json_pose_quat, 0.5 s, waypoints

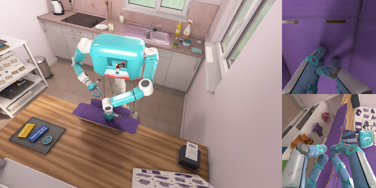R 256 -120 938, 46 78 -43, 87 -30 39, 12, tips 0 -14 121, 12 0 121, 0 12 121, -11 0 121. L 453 17 882, -5 0 -100, 84 55 -4, 0, tips 0 -21 110, 18 0 130, 0 -25 131, -17 0 130. Base. Camera 1042 236 1840, -69 0 -72, -10 99 10
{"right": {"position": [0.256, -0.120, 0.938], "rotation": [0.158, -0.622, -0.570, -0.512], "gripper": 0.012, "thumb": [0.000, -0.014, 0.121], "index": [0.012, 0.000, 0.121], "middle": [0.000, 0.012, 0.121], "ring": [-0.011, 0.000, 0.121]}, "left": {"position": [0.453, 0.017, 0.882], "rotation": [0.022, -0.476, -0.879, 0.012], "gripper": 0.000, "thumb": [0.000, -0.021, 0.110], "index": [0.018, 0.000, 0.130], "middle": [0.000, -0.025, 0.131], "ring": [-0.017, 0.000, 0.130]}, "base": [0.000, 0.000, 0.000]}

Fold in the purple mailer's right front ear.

{"right": {"position": [0.239, -0.150, 0.924], "rotation": [-0.032, -0.508, -0.706, -0.493], "gripper": 0.009, "thumb": [0.000, -0.013, 0.122], "index": [0.010, 0.000, 0.122], "middle": [0.000, 0.010, 0.121], "ring": [-0.010, 0.000, 0.122]}, "left": {"position": [0.451, 0.019, 0.869], "rotation": [0.033, -0.476, -0.879, 0.009], "thumb": [0.000, -0.022, 0.109], "index": [0.019, 0.000, 0.131], "middle": [0.000, -0.023, 0.130], "ring": [-0.043, 0.000, 0.132]}}
